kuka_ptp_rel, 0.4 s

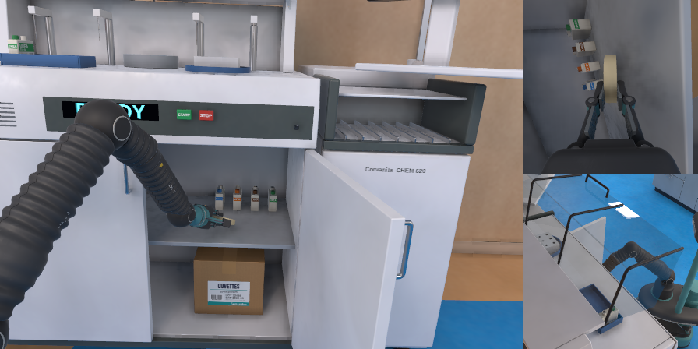R joints -21 43 100 0 -29 90, 791 285 489, 84 33 -42, -39 -16 -91, 18. Torso joints 139. Camera 20 -645 1018, 69 66 -29, 70 -72 4

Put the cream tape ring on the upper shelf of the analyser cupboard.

PTP_REL {A1 -0.04, A2 1.05, A3 -1.19, A4 0.07, A5 0.16, A6 0.00}
GRIP(55.7)
